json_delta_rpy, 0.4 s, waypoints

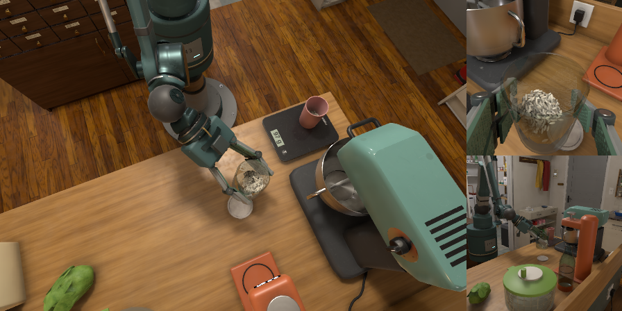R 828 -22 121, 69 44 -58, 56 -82 5, 86. Camera 948 -135 806, -30 13 -95, 38 92 1

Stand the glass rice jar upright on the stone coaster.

{"arm": {"position": {"x": 33.1, "y": -37.7, "z": -39.0}, "rotation": {"roll": 3.4, "pitch": -0.9, "yaw": 0.5}, "grip": 0.46}}
